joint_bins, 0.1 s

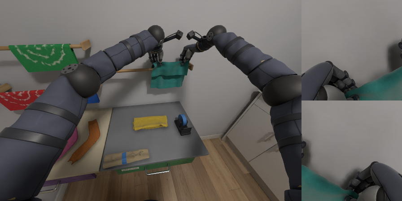R joints 103 30 -81 52 88 -57 18, 772 -196 1195, 19 26 -95, 96 14 23, 2, tips 16 40 123, 21 58 125, 4 56 125, -12 58 121, -28 54 109. L joints 105 -2 -83 45 60 -67 62, 752 -56 1196, 26 -19 -95, -96 -14 -23, 1, tips 17 -41 122, 21 -58 125, 4 -56 124, -12 -58 121, -27 -55 109. Torso joints 684. Base. Head 0 39. Camera 136 0 1406, 78 0 -63, 0 -100 0

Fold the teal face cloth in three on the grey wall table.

129 132 128 135 125 130 132 0 128 128 128 128 128 128 128 128 128 128 128 128 128 128 128 129 131 127 136 125 127 133 0 128 128 128 128 128 128 128 128 128 128 128 128 128 128 128 128 128 128 128 128 128
